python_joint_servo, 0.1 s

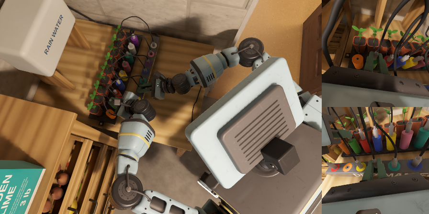R joints 117 23 -99 92 -153 33 69, 671 38 53, 71 56 -43, 62 -78 0, 12. L joints 139 24 -118 92 -136 72 103, 708 175 100, 81 27 -52, 31 -95 -1, 12. Torso joints 352. Base. Camera 320 202 1030, 22 -16 -96, -73 -68 -5
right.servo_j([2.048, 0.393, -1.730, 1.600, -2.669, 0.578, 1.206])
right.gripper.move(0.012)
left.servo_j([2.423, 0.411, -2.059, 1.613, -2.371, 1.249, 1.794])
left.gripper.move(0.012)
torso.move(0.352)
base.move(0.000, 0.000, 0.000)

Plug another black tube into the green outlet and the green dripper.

right.servo_j([2.048, 0.386, -1.743, 1.584, -2.651, 0.571, 1.198])
right.gripper.move(0.000)
left.servo_j([2.384, 0.404, -2.059, 1.588, -2.374, 1.231, 1.793])
left.gripper.move(0.000)
